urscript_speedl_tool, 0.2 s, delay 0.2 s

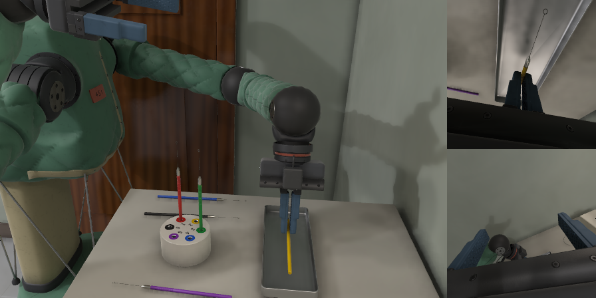R -90 72 556, 97 15 -21, -23 16 -96, 110. L 118 444 610, -4 95 -31, 99 0 -11, 5. Camera 493, 0 43 90, 100 0 0

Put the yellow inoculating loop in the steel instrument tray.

speedl(in_tool([0.000, 0.000, 0.000, 0.00, 0.00, 0.00]), a=5) # right
rq_move(0) # right
speedl(in_tool([0.017, 0.000, 0.053, 0.00, -0.02, 0.00]), a=5) # left
rq_move(255) # left
